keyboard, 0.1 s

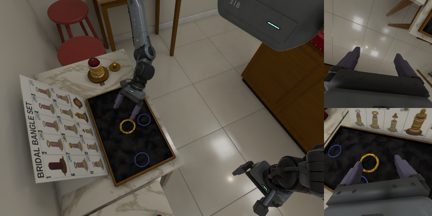R -136 756 402, -44 66 -61, -81 0 58, 88. L 302 600 67, -5 100 1, -59 -3 81, 94. Base. Camera 829, 4 87 49, 100 -5 0

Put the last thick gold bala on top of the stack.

R> d5 f3 s10 q1
